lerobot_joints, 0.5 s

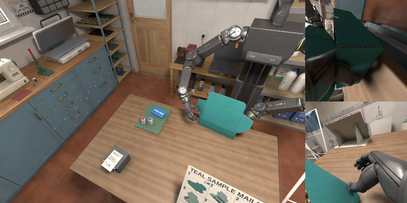R joints 34 51 -55 69 140 -37 -25, 549 -243 961, -7 84 -54, 100 9 0, 43, tips 10 14 104, 17 70 105, 3 70 105, -11 70 102, -23 72 92. L joints 67 25 -124 96 -18 -36 52, 475 13 874, 63 7 -77, -12 99 -1, 4, tips 10 -31 103, 18 -47 104, 4 -49 104, -10 -51 102, -23 -51 92. Torso joints 875. Base. Camera 1257 -70 1832, -55 -43 -71, -53 84 -9
{"right_j1.pos": 33.9, "right_j2.pos": 51.5, "right_j3.pos": -54.9, "right_j4.pos": 69.3, "right_j5.pos": 140.1, "right_j6.pos": -37.0, "right_j7.pos": -24.8, "right_grip.pos": 54, "right_thumb_x.pos": 10.3, "right_thumb_y.pos": 13.7, "right_thumb_z.pos": 103.8, "right_index_x.pos": 17.5, "right_index_y.pos": 69.7, "right_index_z.pos": 105.4, "right_middle_x.pos": 3.1, "right_middle_y.pos": 69.8, "right_middle_z.pos": 105.4, "right_ring_x.pos": -10.7, "right_ring_y.pos": 70.1, "right_ring_z.pos": 102.3, "right_little_x.pos": -22.9, "right_little_y.pos": 72.3, "right_little_z.pos": 91.5, "left_j1.pos": 67.5, "left_j2.pos": 25.0, "left_j3.pos": -124.4, "left_j4.pos": 95.8, "left_j5.pos": -17.7, "left_j6.pos": -35.5, "left_j7.pos": 51.6, "left_grip.pos": 5, "left_thumb_x.pos": 10.0, "left_thumb_y.pos": -31.4, "left_thumb_z.pos": 103.1, "left_index_x.pos": 18.5, "left_index_y.pos": -46.5, "left_index_z.pos": 103.8, "left_middle_x.pos": 4.1, "left_middle_y.pos": -49.3, "left_middle_z.pos": 103.9, "left_ring_x.pos": -10.0, "left_ring_y.pos": -51.4, "left_ring_z.pos": 101.6, "left_little_x.pos": -22.8, "left_little_y.pos": -51.3, "left_little_z.pos": 92.2, "t1.pos": 875.2, "forward.pos": 0.0, "left.pos": 0.0, "turn_left.pos": 0.0}

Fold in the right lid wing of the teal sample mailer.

{"right_j1.pos": 31.5, "right_j2.pos": 55.1, "right_j3.pos": -54.4, "right_j4.pos": 74.4, "right_j5.pos": 140.1, "right_j6.pos": -32.3, "right_j7.pos": -23.0, "right_grip.pos": 72, "right_thumb_x.pos": 16.7, "right_thumb_y.pos": -1.2, "right_thumb_z.pos": 103.8, "right_index_x.pos": 17.5, "right_index_y.pos": 69.8, "right_index_z.pos": 105.4, "right_middle_x.pos": 3.2, "right_middle_y.pos": 69.7, "right_middle_z.pos": 105.3, "right_ring_x.pos": -10.6, "right_ring_y.pos": 70.3, "right_ring_z.pos": 102.3, "right_little_x.pos": -22.9, "right_little_y.pos": 72.4, "right_little_z.pos": 91.5, "left_j1.pos": 66.3, "left_j2.pos": 24.3, "left_j3.pos": -124.3, "left_j4.pos": 94.4, "left_j5.pos": -18.0, "left_j6.pos": -36.8, "left_j7.pos": 51.8, "left_grip.pos": 0, "left_thumb_x.pos": 16.2, "left_thumb_y.pos": -58.6, "left_thumb_z.pos": 89.4, "left_index_x.pos": 17.1, "left_index_y.pos": -33.0, "left_index_z.pos": 98.2, "left_middle_x.pos": 4.1, "left_middle_y.pos": -44.0, "left_middle_z.pos": 101.9, "left_ring_x.pos": -9.9, "left_ring_y.pos": -49.1, "left_ring_z.pos": 100.7, "left_little_x.pos": -22.4, "left_little_y.pos": -46.0, "left_little_z.pos": 91.1, "t1.pos": 874.4, "forward.pos": -0.2, "left.pos": 0.1, "turn_left.pos": 0.0}
